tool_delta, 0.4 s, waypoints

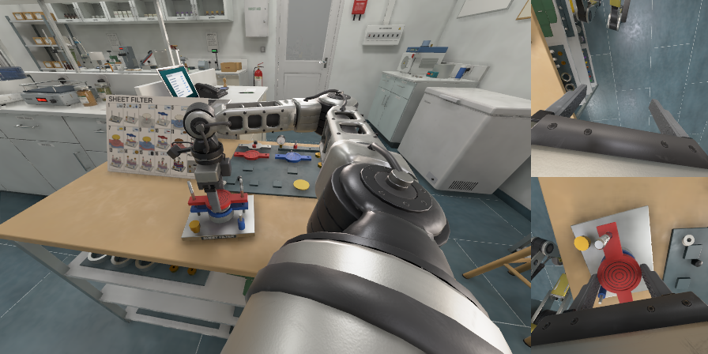R -128 327 357, 1 100 0, -8 0 100, 71. L -429 41 -113, 0 100 0, -47 0 -88, 110. Base. Head -62 36. Camera 1212, 0 59 81, 100 0 0

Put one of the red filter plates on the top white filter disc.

R500500513500501500490 L500500500 B500500500
